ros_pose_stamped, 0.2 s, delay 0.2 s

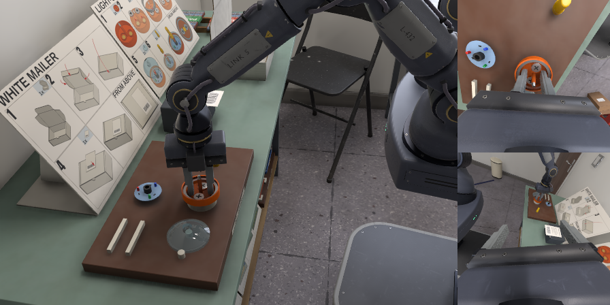R 446 -88 317, 0 90 -43, 89 20 40, 110. L 491 421 61, 0 0 -100, -90 -43 0, 27. Base. Camera 149 1024 670, 33 -72 -61, -92 -38 -5
right_pose: {position: {x: 0.4465, y: -0.0879, z: 0.3172}, orientation: {x: -0.444, y: -0.720, z: -0.453, w: 0.281}}
right_gripper: {position: 0.1100}
left_pose: {position: {x: 0.4910, y: 0.4206, z: 0.0611}, orientation: {x: 0.845, y: -0.535, z: -0.001, w: 0.001}}
left_gripper: {position: 0.0269}
base: {forward: 0.0000, left: 0.0000, turn_left: 0.000}

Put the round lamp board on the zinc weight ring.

right_pose: {position: {x: 0.4465, y: -0.0878, z: 0.3172}, orientation: {x: -0.444, y: -0.721, z: -0.453, w: 0.280}}
left_pose: {position: {x: 0.4912, y: 0.4200, z: 0.0820}, orientation: {x: 0.845, y: -0.535, z: 0.000, w: 0.001}}
base: {forward: 0.0001, left: 0.0000, turn_left: 0.000}
